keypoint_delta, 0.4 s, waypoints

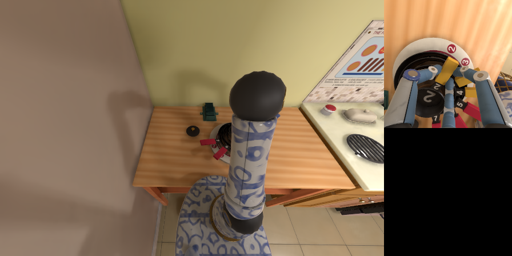R 349 579 410, 22 98 -1, -30 6 -95, 22, tips 0 -22 147, 13 11 144, -13 12 145. Base. Head 0 52. Camera 707, 0 78 62, 100 0 0

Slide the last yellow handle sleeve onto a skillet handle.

R504500500494501487503499514t500517493i488490492m511487492 B500501500
